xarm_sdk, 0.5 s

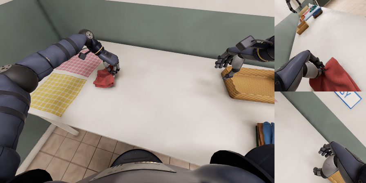R 415 -377 243, 0 0 -100, 99 -13 0, 51, tips 15 14 124, 21 79 125, 4 79 125, -12 80 121, -28 82 109. L 604 100 83, 1 4 -100, 27 96 4, 0, tips 15 -39 125, 22 -53 126, 5 -53 126, -13 -47 122, -28 -49 109. Base. Head -5 55. Camera 122 -6 559, 57 -5 -82, -9 -100 0
right.set_servo_cartesian([414.5, -377.4, 242.6, 180.0, -0.1, 82.7])
right.set_gripper_position(447)
right.move_thumb(15.1, 13.9, 124.0)
right.move_index(21.1, 79.5, 125.4)
right.move_middle(4.0, 79.3, 125.2)
right.move_ring(-12.5, 79.7, 121.3)
right.move_little(-27.9, 82.0, 108.8)
left.set_servo_cartesian([604.1, 99.9, 82.9, 177.8, 0.1, 164.1])
left.set_gripper_position(0)
left.move_thumb(15.1, -38.7, 125.4)
left.move_index(22.0, -52.6, 126.3)
left.move_middle(4.5, -53.1, 126.2)
left.move_ring(-12.8, -47.3, 122.0)
left.move_little(-28.0, -49.4, 109.1)
base.move(0.0, 0.0, 0.0)
head.move(-4.9, 55.0)

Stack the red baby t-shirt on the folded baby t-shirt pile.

right.set_servo_cartesian([414.6, -377.5, 242.6, 180.0, -0.1, 82.7])
right.set_gripper_position(448)
right.move_index(21.0, 79.5, 125.4)
right.move_middle(4.1, 79.8, 125.1)
right.move_ring(-12.5, 79.8, 121.2)
right.move_little(-27.8, 82.1, 108.7)
left.set_servo_cartesian([606.3, 109.9, 108.4, 177.8, 0.1, 164.6])
left.move_thumb(17.6, -61.8, 115.9)
left.move_index(20.0, -39.3, 120.9)
left.move_middle(4.8, -45.5, 122.4)
left.move_ring(-12.7, -46.8, 121.8)
head.move(-5.0, 55.0)
